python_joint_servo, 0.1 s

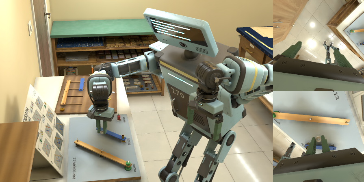R joints 103 22 -75 84 81 -102 22, 543 -105 125, -1 0 -100, 61 -79 0, 18. L joints 1 132 34 85 128 -99 18, 452 418 388, 0 0 -100, 0 -100 0, 110. Torso joints 444. Base. Camera 1246 1062 1067, -54 -70 -47, -79 61 1
right.servo_j([1.805, 0.388, -1.302, 1.472, 1.411, -1.773, 0.390])
right.gripper.move(0.018)
left.servo_j([0.022, 2.304, 0.598, 1.476, 2.239, -1.725, 0.314])
left.gripper.move(0.110)
torso.move(0.444)
base.move(0.000, 0.000, 0.000)

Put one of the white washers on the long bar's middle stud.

right.servo_j([1.828, 0.248, -1.320, 1.274, 1.382, -1.740, 0.333])
right.gripper.move(0.014)
left.servo_j([0.026, 2.304, 0.599, 1.476, 2.240, -1.728, 0.315])
